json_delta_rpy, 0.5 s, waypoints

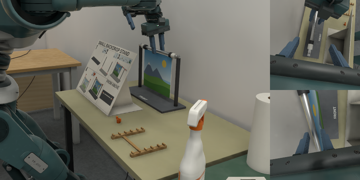R 586 14 216, 19 1 -98, -98 0 -19, 31. L 579 142 300, 0 -65 -76, -100 1 -1, 80. Base. Camera -153 -1073 465, 48 82 -31, 87 -50 2

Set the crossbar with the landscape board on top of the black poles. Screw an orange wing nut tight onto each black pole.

{"right": {"position": {"x": -14.3, "y": -14.9, "z": 35.0}, "rotation": {"roll": -0.1, "pitch": 0.0, "yaw": 0.0}, "grip": 0.30}, "left": {"position": {"x": -0.3, "y": 0.8, "z": 0.7}, "rotation": {"roll": -0.2, "pitch": -0.2, "yaw": 0.1}}, "base": {"forward": -0.1, "left": -0.2, "turn_left": 0.0}}
